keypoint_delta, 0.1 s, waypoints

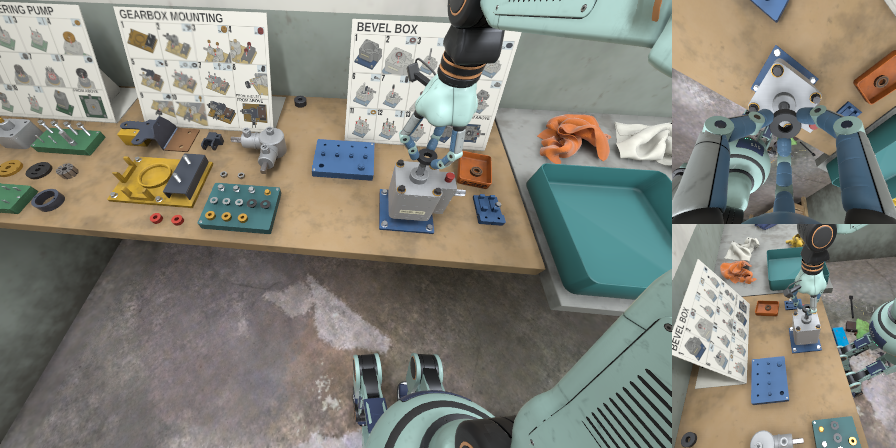R 177 364 389, 0 100 0, 100 0 -1, 32, tips 0 -22 146, 22 12 146, -21 13 146. Camera 560, 0 85 53, 100 0 0

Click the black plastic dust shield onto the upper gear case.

R499507501512500500484500500t500510496i487493495m514493494
